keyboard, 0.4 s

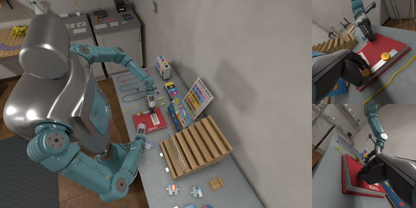R -84 984 512, 7 86 51, 12 -51 85, 0, tips 15 48 122, 24 52 126, 7 52 126. L -26 974 663, 0 100 1, -30 -1 95, 27, tips 16 -25 124, 25 -67 125, 6 -68 124. Base. Camera 1020, 1 80 59, 100 -1 0

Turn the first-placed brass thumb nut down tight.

L> a1 r1 s2 q31 j1 z2 index -1 -1 0 middle 0 -2 1
